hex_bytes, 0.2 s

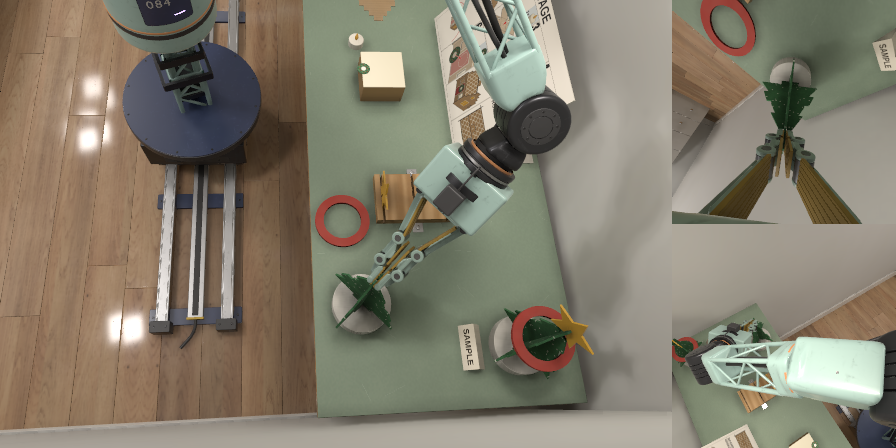R 147 820 208, -51 70 -50, 70 0 -71, 3. Base. Camera 1042, 8 94 34, 100 -8 0

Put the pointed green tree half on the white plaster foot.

83680382D800800800FFF800800800
